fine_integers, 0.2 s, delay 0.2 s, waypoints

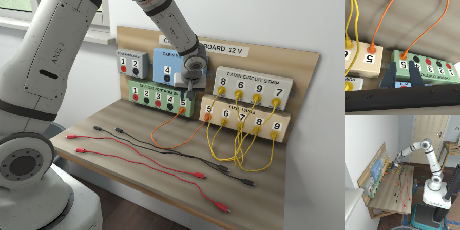R 642 -50 191, 44 31 -84, -57 82 0, 24. Camera -70 -435 547, 75 47 -48, 55 -83 6
64238,-5017,19105,-7792,24716,2227,2362

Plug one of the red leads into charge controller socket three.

55761,877,19887,-11319,23763,3238,2362
